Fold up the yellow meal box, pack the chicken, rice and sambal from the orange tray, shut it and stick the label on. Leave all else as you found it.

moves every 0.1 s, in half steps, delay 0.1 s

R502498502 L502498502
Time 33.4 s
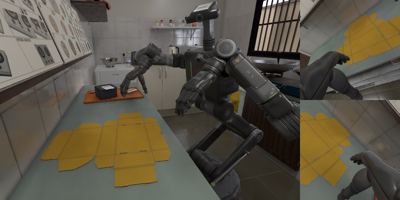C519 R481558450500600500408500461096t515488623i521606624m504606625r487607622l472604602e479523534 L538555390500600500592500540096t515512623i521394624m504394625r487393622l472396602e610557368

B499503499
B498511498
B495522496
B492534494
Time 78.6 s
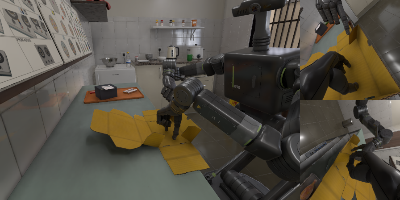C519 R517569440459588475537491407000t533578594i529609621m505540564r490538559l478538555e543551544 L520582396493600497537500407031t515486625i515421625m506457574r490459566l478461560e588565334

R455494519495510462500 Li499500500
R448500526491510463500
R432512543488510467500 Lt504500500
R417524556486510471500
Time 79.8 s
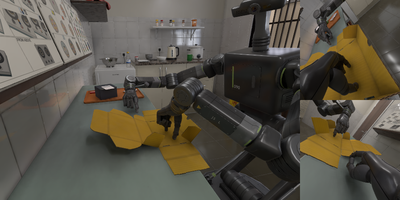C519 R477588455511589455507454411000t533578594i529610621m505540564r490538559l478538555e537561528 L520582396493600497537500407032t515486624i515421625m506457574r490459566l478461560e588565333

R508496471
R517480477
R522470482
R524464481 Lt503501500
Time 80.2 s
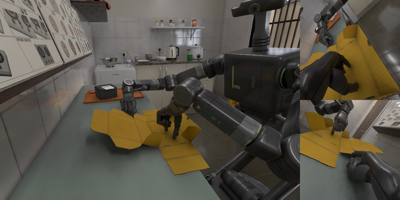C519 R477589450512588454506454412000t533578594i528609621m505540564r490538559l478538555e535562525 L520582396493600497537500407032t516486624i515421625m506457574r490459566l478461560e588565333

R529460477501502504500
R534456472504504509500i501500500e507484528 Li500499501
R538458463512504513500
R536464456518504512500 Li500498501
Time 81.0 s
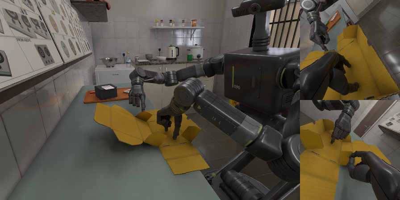C519 R488577436501595469503469405000t533578594i529608622m505540564r490538559l478538555e535556529 L520582396493600498538501407032t516486624i515421626m506457574r490459566l478461560e588565333

R502520462518510500500i500502500 Lt500501500
R497520473514506501500
R497512487i500501500
R499502496502500500500i500502499
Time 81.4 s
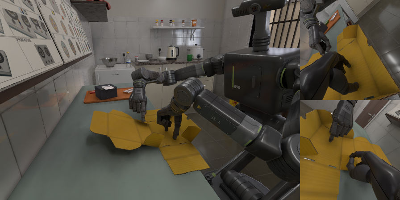C519 R489581428500598482495482402000t533578594i529611621m505540564r490538559l478538555e531554523 L520582396493600497538500407031t516485625i515421626m506457574r490459566l478461560e588565333

R502498500 Li501498499
Ri500499500 Lt499501500
hold
Ri500498501 Li500501500
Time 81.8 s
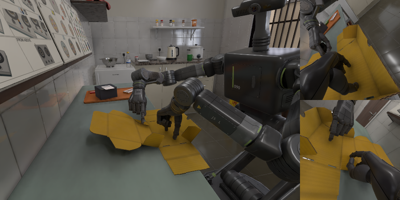C519 R489582428500599483495483402000t533578594i529612621m505540564r490538559l478538555e531554522 L520582396493600497538500407032t516486624i515420625m506457574r490459566l478461560e588565333

R501488504
R500470512i500499500 Lt499501501i499502501
R506452520499498504500
R518444524496494509500 L502510498
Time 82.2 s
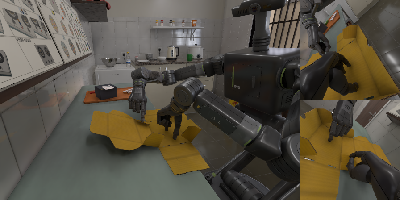C519 R489579429500598483495483402000t533578594i529610622m505540564r490538559l478538555e531553523 L520582396493600497538500407033t515486624i515420625m506457574r490459566l478461560e588565333

R530440524493492515500e514478542
R536434524490490520500 Li500501500
R533446517490490510500 Li500501500
R525472507491494486500 Lt499500500
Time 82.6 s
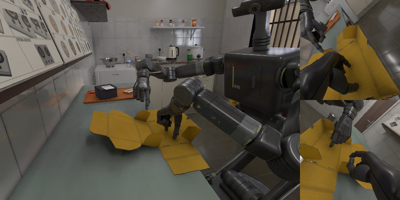C519 R493567434490597478502478402000t533578594i529610621m505540564r490538559l478538555e533548531 L520582396493600497538500407032t515486625i515421626m506457574r490459566l478461560e588565334

R517492497492496468500
R511500494491496463500
R511498494491496463500
R511496496494498462500
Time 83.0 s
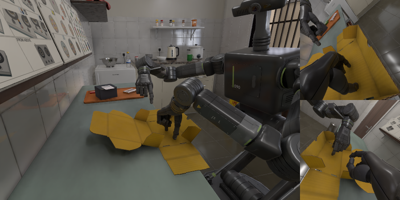C519 R498564435507596471502471404000t533578594i529610621m505540564r490538559l478538555e534550530 L520582396493600497538500407032t515486625i515421626m506457574r490459566l478461560e588565334

R511496496494498462500 Lt499500499
R509496498491498463500
R506494499491496463500
R507494497493496464500 Lt499499500
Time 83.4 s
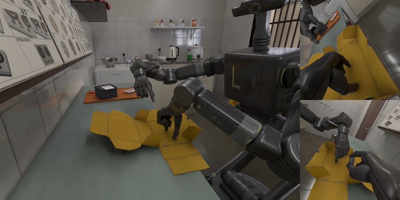C519 R501563434532588466495466406000t533578594i529610621m505540564r490538559l478538555e533552527 L520582396493600497538500407033t515487624i515421626m506457574r490459566l478461560e588565334

R507494497493498464500
R504494499493498464500e495510485
R502494500492498462500
R500494500492496462500 Li501501499
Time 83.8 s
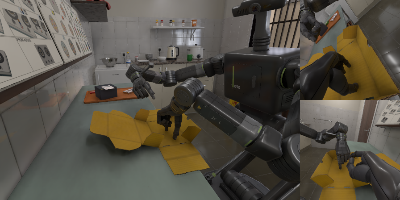C519 R503561434554575462487463408000t533578594i529610621m505540564r490538559l478538555e532555523 L520582396493600498538501407033t515486624i515421626m506457574r490459566l478461560e588565333

R500494498491496463500 Lt500498500
R500494500493498464500
R498494500493498464500 Li500501500
R496494501491498463500
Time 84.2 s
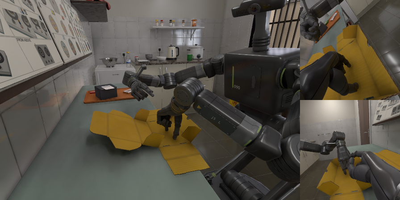C519 R503560434573555460479462410000t533578594i529610621m505540564r490538559l478538555e531559519 L520582396493600497538500407032t515486624i515421625m506457574r490459566l478461560e588565333

R496496499493498472500 Li500501501
R500496500497498485500
Lt499498501
R502498498
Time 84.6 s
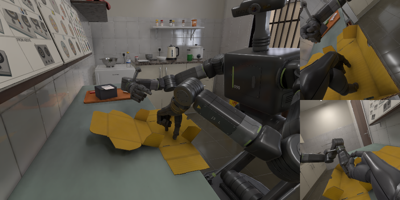C519 R502558434583538459473463411000t533578594i529610621m505540564r490538559l478538555e532561516 L520582396493600497538500407032t515486624i515422625m506457574r490459566l478461560e588565333

hold
Rt501500500i500502499m500500501
Rt506502502i501512494m500497515r500498506l500499501 Li499500500
Rt521502503i503525484m500520552r499505538l500498516
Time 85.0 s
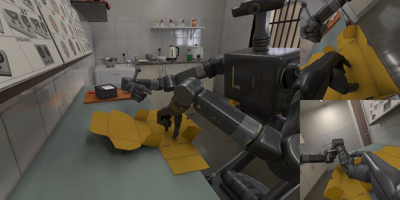C519 R502558434583538459473463411000t533578594i529611621m505540564r490538559l478538555e531561516 L520582396493600497538500407031t515486625i515421626m506457574r490459566l478461560e588565333

Rt529508495i504528479m500574559r494547562l492519545 Lt499499500
Rt528508490i503521483m501618518r488603536l478565543 Li500499500
Rt520505489i503514485m501600484r488606499l472587510
Rt506505493r491568473
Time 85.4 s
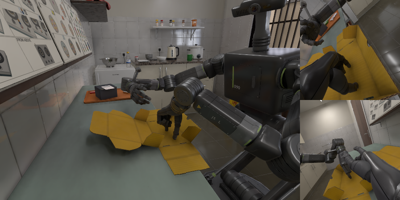C519 R503558434583538459473463411035t565585591i533641600m505628621r482606622l465573606e531561516 L520582396493600497538500407031t515485625i515421625m506457574r490459566l478461560e588565333

Rt502503496m500514486l492531478
Rt499502499i500501499r499505493l499508491
Rt500500501r500502497 Lt499499499i500499500
R500512500
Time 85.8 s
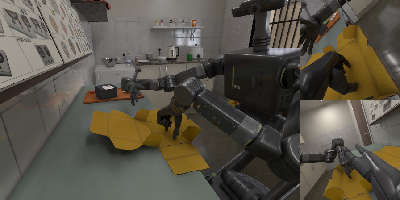C519 R502558434583538459473463411049t569588586i535646593m506657597r477646596l451623583e531561516 L520582396493600497538500407031t515485625i515421625m506457574r490459566l478461560e588565333

R500534502500502500500e504506501
R500550502500504500500 Lt499499500
R499554504
R505546503500502500500
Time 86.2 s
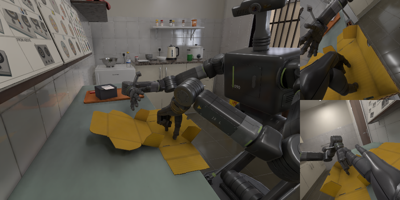C519 R502566434582538457471463412049t569588587i534646593m506657597r477646596l451624582e532563516 L520582396493600498538500407032t515486624i515421625m506457574r490459566l478461560e588565333

R516532503 Li500498500
R527516506498502510500
R533506507496500522500
R533506509494500531500 Li500498501
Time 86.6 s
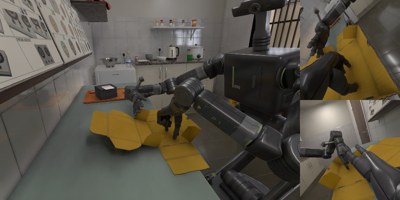C519 R506572435580541456472461412049t569588587i534646593m506657597r477646596l451624582e535567518 L520582396493600497538500407032t515486624i515421625m506457574r490459566l478461560e588565333

R527512508493500535500
R522518504491500535500e515504528 Lt499499501
R520518504490500537500l499499501
R522520504491500535500
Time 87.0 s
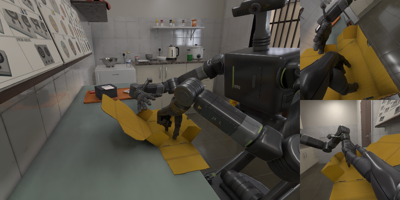C519 R510575436568557453484450415049t569588587i534646593m506657597r477646596l451625581e539568525 L520582396493600498538501407031t515485624i515421626m506457574r490459566l478461560e588565333

R522522504493500535500l500499502 Lt499500500i500498500
R522526504492500537500
R522528504492498537500
R524532505493498535500l500497504 L499502506t499502500i500495500
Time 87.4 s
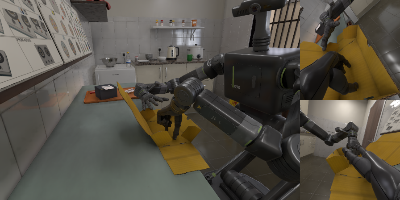C519 R513580437550570449498442419049t569588587i534646593m506657597r477646596l451626579e543570530 L520582396493600497538500407031t515485625i515421626m506457574r490459566l478461560e588565333

R522534504493500533500l500497504 L497484516t499503500
R518528504495500524500l500496505 L492464527i500494500
R512516502498500512500 L494448531t500501500i500499500
Rl499496505 L500442529502498500500t501500500i500502500
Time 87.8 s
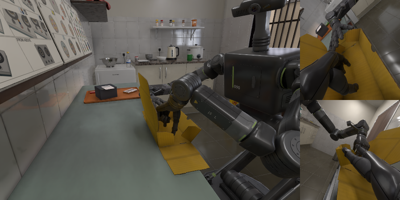C519 R516586438534576445512438422049t569588587i534646593m506657597r477646596l451625580e548572535 L519578399493600497538500407036t514488625i515416626m506457574r490459566l478461560e585564335

Rl499496504 L510434520504496501500
Rl499496504 L521424515505494503500
L531420510507492504500
Rl499497504 L551442509509490506500
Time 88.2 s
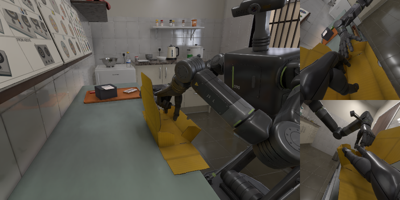C519 R516586438533576445513438422049t569588587i534646593m506657597r477646596l451623582e549573535 L521564404492600500541503409035t515488625i515418626m506457574r490459566l478461560e580558337

L584482509513490509500
L609514508514490511500
L614524509514488511500
Rl499497504 L598540512514488513500
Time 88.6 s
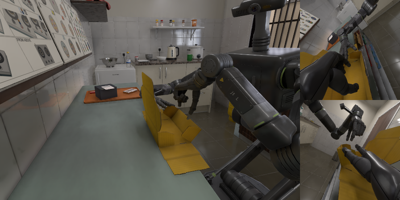C519 R516586438533576444513438423049t569588587i534646593m506657597r477646596l451624582e549573535 L538561406485599507547514413035t515488625i515418626m506457574r490459566l478461560e588561331

L566562516511488515500
R500506500503500495500 L530572514507490516500
L502566511503492513500
L483544503502494509500
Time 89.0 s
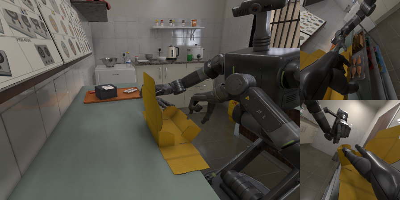C519 R517586438533576444513438423049t569588587i534646593m506657597r477646596l451624582e549573535 L549573409473596513552525418035t515488625i515418626m506457574r490459566l478461560e606573326

Rl498498502 L466516495501498504500
L459494492
L459486490500500498500
R498508498502500500500 L461486490503500495500
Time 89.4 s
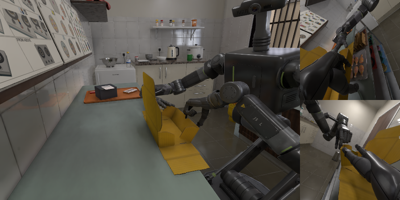C519 R516586438533576444513438423049t569588587i534646593m506657597r477646596l451624582e549573535 L542576408470595513552527419035t515488625i515419626m506457574r490459566l478461560e608576327

R495514497500500508500l498497503 L467488491506500491500
R493518496499500514500 L477490493508500491500i500500499
R491518496499502516500e502502500 L489494496
R491518496496502518500l499496504e502502500
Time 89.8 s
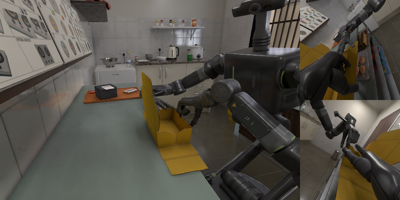C519 R515588437526578443519438424049t569588587i534646593m506657597r477646595l450625581e549573535 L536574407476596517554527420034t515488625i515420625m506457574r490459566l478461560e603574328

R490518498496500518500l499496504
R490516498499500514500
hold
Rl500497504
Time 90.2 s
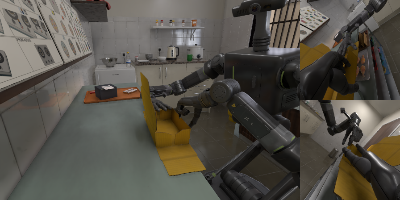C519 R512590437516579440527438426050t569588587i534648591m506657597r477647595l449623582e550574535 L536574407476596517554528420035t515488625i515419625m506457574r490459566l478461560e603574328

Ri501497503 Li500500501
Ri501497504l501497504
Rl501497504
Ri501498503
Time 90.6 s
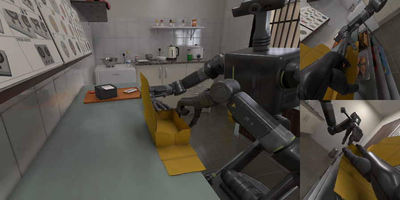C519 R512590437515579440527438426049t569588587i534647592m506657597r477647595l450623582e550574535 L536574407476596517554528420035t515488625i515419626m506457574r490459566l478461560e603574328

L503498496
hold
Ri501496504l501498504
Ri501496504
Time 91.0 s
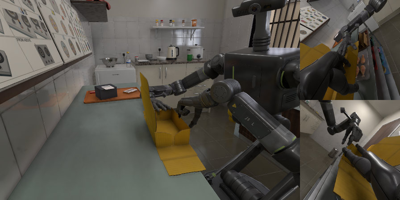C519 R512590437516578440527438426050t569588587i534647592m506657597r477647595l450623582e550574535 L536574406476596517554528420035t515488625i515419626m506457574r490459566l478461560e604574328

Ri501496504
hold
Ri500498503
Rl500496505 L503500496t500503500i500497500
Ri500499502 L511498476504508503500t500509500i500491500
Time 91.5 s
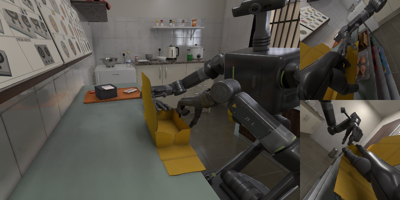C519 R512590437515578440527438426048t569588587i535644594m506657597r477647595l451625581e550574535 L537574407476596517554528420035t515488625i515419626m506457574r490459566l478461560e604574328

Ri500499501 L519494455507518506500t500514500i500486500
Ri501499501 L523492439511522506500t500517500i500484500
Ri501499501l499496504 L524494431513524507500t500517498i500484498
L524498423515514507500
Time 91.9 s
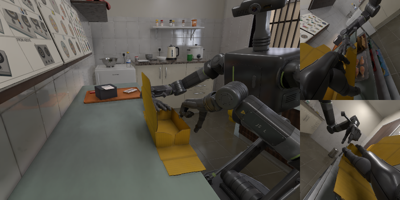C519 R512590437515578440527438426048t569588587i534645594m506657597r477647595l451624582e550574535 L540573399475594523544532417055t515501625i515405626m506457574r490459566l478461560e612572323

Ri500500501 L524502415515502507500
L522506413513496507500
L519508410513494505500
Rl499498503 L519510410513492505500
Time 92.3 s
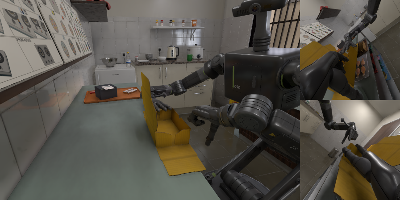C519 R512590437515578440527438426050t569588587i534648591m506657597r477647595l451623583e550574535 L544573382471590534538543418071t515512623i515395624m506457574r490459566l478461560e630570317

Ri501497504 L519512410515492505500
L517512409515492505500
Ri501497504 L515514409513490505500
Ri501497504l500497504 L514518413509488504500
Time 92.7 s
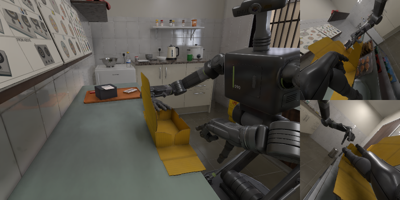C519 R512590437515578440527438426049t569588587i534647592m506657597r477647595l450624581e550574535 L548576364466584542541553426071t515512623i515395624m506457574r490459566l478461560e645569316

Rl500497504 L511520418507484504500
Ri501497504 L506524424505480503500
L503526425504478503500
Ri502496504l501497504 L503528427502478502500e525504509
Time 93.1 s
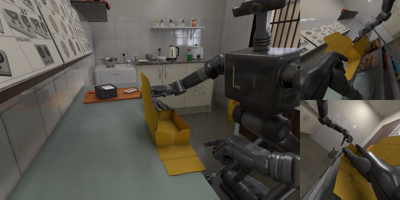C519 R512589437515578440527438426049t569588587i534647593m506657597r477647595l450624582e550574535 L550580346458580543547560435071t515512623i515395624m506457574r490459566l478461560e653570318

L502530433502480502500
L501552464502486500500
L498570498
L495564524
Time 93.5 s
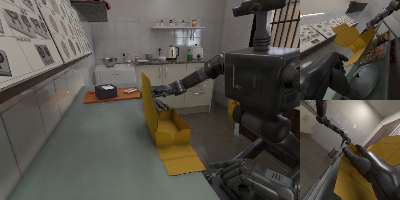C519 R512590437515579440527438426048t569588587i535644595m506657597r477647595l451624582e550574535 L550587333451578539554562443071t515512623i515395624m506457574r490459566l478461560e657573320

Ri500499502 L489538532
L488512536
Ri500499501 L487492532e497496495
Rl499497504 L492472521
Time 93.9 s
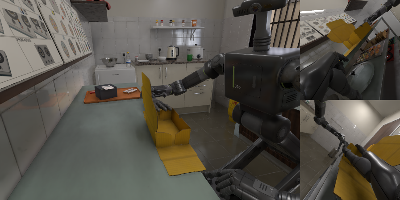C519 R512590437515579440527438426049t569588587i535646593m506657597r477647595l451624582e550574535 L548597339451578538555562443071t515512623i515395624m506457574r490459566l478461560e656578324

L494458509t500496502i500502501
L489454504t500494502
L483462505t500489503i500506502m500500498r500500498l501500498
Rl499496504 L485478505t500499500i500501500m500499500r500501500l501500500
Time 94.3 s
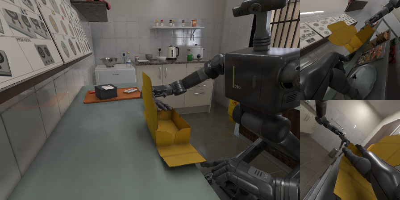C519 R512590437515579440527438426048t569588587i535645594m506657597r477647595l451624582e550574535 L546590341451579538555562443068t515510624i515397625m506457574r490459566l478461560e655575322

Lm500499500
Rl499496503 Lm500500501r500500501l500500501
Ri499500501l499496503
Rl499497502 Li500496499
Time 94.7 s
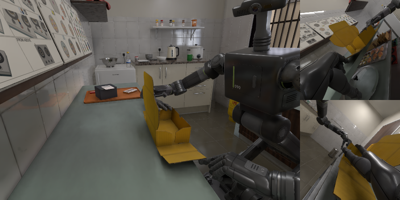C519 R513589437515578440528438426048t569588587i535645594m506657597r477647595l451623583e550574535 L545587342451579538555561443064t515508624i515402626m506456574r490460566l479461560e654574321

Ri499500501l499498500
Ri500499501l498499499 L498498502
Rl498500498 Li500497499
Rl498500497
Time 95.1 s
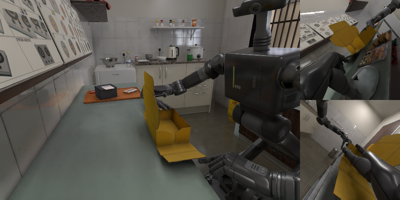C519 R513589437515578440528438427049t569588587i534647592m506657597r477647595l451623583e550574535 L545587342451578538555562443066t515508624i515399625m506456574r490460566l479461560e654574321

Ri502500500l498501496 L498500502i500498499
Rl498501496
Rl498501496
Ri502498502l499501497 Li500497499
